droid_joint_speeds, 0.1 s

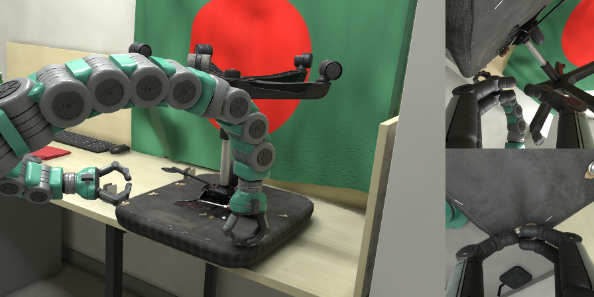R joints 18 20 11 12 -11 24 13, 649 -590 67, 1 0 -100, 69 -72 0, 1, tips 0 -11 129, 12 9 131, -12 6 129. L joints -9 17 -30 29 6 -30 -100, 680 -235 152, 58 -82 1, 58 42 70, 11, tips 0 15 130, 12 -13 131, -12 -14 131. Camera -407 -931 591, 90 36 -25, 38 -92 7

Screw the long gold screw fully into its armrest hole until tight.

[-0.11, -0.01, 0.09, 0.01, -0.09, -0.01, 2.11, 1.00, 0.000, 0.000, 0.000, 0.000, 0.000, 0.000, 0.000, 0.000, 0.000, 0.00, 0.00, 0.00, 0.00, 0.00, 0.00, 0.00, 0.91, 0.000, 0.000, 0.000, 0.000, 0.000, 0.000, 0.000, 0.000, 0.000]
